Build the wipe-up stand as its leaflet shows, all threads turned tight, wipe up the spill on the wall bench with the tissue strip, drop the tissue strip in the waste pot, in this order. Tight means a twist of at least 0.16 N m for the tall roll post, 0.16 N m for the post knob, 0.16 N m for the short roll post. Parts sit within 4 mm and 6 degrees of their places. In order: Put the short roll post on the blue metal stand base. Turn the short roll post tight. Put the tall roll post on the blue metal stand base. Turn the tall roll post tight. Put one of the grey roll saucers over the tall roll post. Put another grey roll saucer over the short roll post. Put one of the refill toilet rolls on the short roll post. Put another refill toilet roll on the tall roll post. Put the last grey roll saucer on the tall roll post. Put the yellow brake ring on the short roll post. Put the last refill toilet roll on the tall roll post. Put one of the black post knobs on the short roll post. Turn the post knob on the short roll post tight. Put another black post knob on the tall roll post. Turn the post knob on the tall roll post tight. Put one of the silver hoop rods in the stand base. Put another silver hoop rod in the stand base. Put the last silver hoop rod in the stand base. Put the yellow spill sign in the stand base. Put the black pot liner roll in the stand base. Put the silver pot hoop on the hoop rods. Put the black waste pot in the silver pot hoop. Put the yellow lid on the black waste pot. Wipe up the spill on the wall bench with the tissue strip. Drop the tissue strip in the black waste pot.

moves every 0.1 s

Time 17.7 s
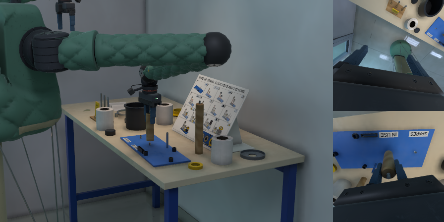C514 R485646785500600500443500582033e540553678 L381556878500600500563500422110e260532892

hold
hold
hold
R499501499
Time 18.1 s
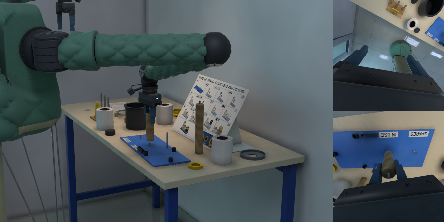C514 R485646785500600500443500582033e540553678 L381556878500600500563500422110e260532892

R498504499
R498506499
R499507499
R499508499
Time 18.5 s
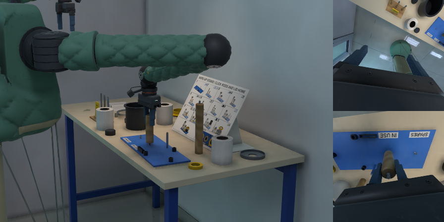C514 R484649785500600500443500582033e540555679 L381556878500600500563500422110e260532892

R499509499
R500505499
hold
hold
